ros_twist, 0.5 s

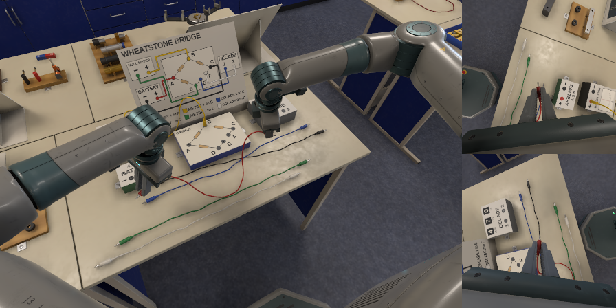R 618 -137 159, 13 -24 -96, -90 39 -22, 11. L 597 278 160, 12 23 -97, 90 39 20, 11. Base. Camera 171 249 828, 51 -29 -81, -46 -89 3

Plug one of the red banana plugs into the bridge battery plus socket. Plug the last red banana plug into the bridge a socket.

right_twist: {linear: {x: 0.054, y: 0.161, z: 0.071}, angular: {x: 0.51, y: -0.29, z: -0.30}}
right_gripper: {position: 0.000}
left_twist: {linear: {x: 0.032, y: -0.006, z: 0.065}, angular: {x: -0.51, y: -0.31, z: 0.30}}
left_gripper: {position: 0.000}
cmd_vel: {linear: {x: 0.000, y: 0.000}, angular: {z: 0.000}}
